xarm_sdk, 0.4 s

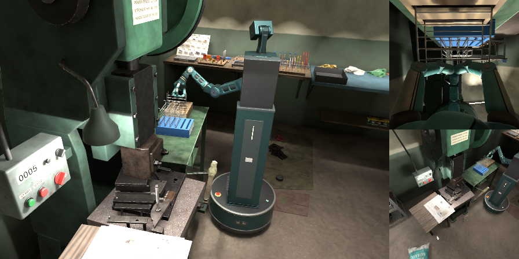R 117 563 975, -86 3 -50, -29 -85 44, 0, tips 0 -8 137, 7 4 137, -9 5 137. Base. Camera -1809 149 1754, 87 12 -47, 15 -99 3
arm.set_servo_cartesian([116.9, 563.4, 974.6, 138.8, 48.3, -51.8])
arm.set_gripper_position(2)
arm.move_thumb(0.0, -7.7, 136.7)
arm.move_index(6.7, 3.9, 137.4)
arm.move_middle(-8.7, 5.0, 137.1)
base.move(0.0, 0.0, 0.0)

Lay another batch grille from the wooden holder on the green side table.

arm.set_servo_cartesian([134.6, 560.4, 1028.3, 138.5, 48.6, -52.5])
arm.set_gripper_position(0)
arm.move_thumb(0.0, -4.4, 134.4)
arm.move_index(1.0, 1.0, 133.0)
arm.move_middle(-1.5, 0.5, 133.0)
